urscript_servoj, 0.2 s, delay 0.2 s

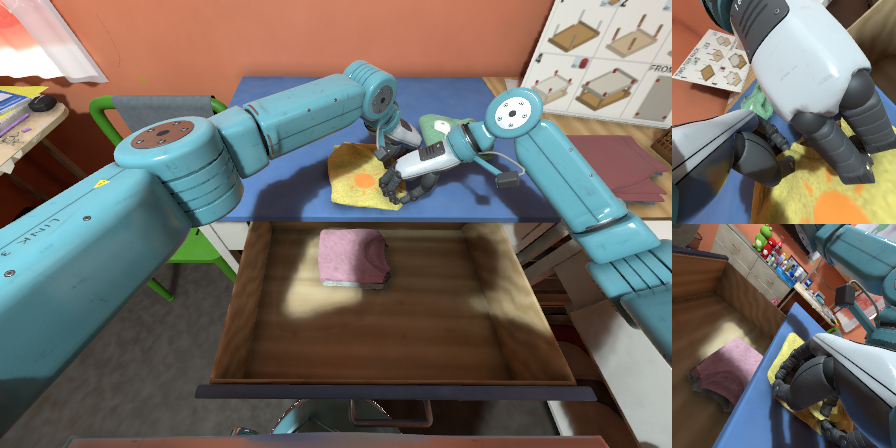R joints 66 35 -38 95 87 -83 -44, 551 -137 796, 1 10 -99, 8 99 10, 3, tips 17 43 119, 20 57 122, 4 65 122. L joints 99 -10 -83 44 79 -54 -18, 655 -131 793, 14 10 -98, -38 92 4, 2, tips 17 -43 119, 21 -58 122, 5 -63 123. Torso joints 141. Base. Head 0 55. Camera 218 0 1180, 58 0 -82, 0 -100 0
servoj([1.1471, 0.6140, -0.6693, 1.6502, 1.5224, -1.4461, -0.7706]) # right
rq_move(247) # right
set_thumb([0.017, 0.043, 0.119]) # right
set_index([0.020, 0.057, 0.122]) # right
set_middle([0.004, 0.065, 0.122]) # right
servoj([1.7280, -0.1804, -1.4564, 0.7642, 1.3782, -0.9434, -0.3060]) # left
rq_move(249) # left
set_thumb([0.017, -0.043, 0.119]) # left
set_index([0.021, -0.058, 0.122]) # left
set_middle([0.005, -0.063, 0.123]) # left
set_torso([0.141])
set_base([0.000, 0.000, 0.0000])
set_head([-0.0010, 0.9586])

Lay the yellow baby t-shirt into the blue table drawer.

servoj([1.1495, 0.6000, -0.6824, 1.6434, 1.5066, -1.4447, -0.7616]) # right
rq_move(255) # right
set_thumb([0.018, 0.056, 0.115]) # right
set_index([0.020, 0.046, 0.119]) # right
set_middle([0.004, 0.057, 0.122]) # right
servoj([1.7260, -0.1516, -1.4606, 0.8104, 1.3697, -0.9477, -0.2859]) # left
rq_move(255) # left
set_thumb([0.017, -0.050, 0.117]) # left
set_index([0.020, -0.050, 0.121]) # left
set_middle([0.004, -0.057, 0.122]) # left
set_base([0.000, 0.000, -0.0002])
set_head([-0.0021, 0.9584])
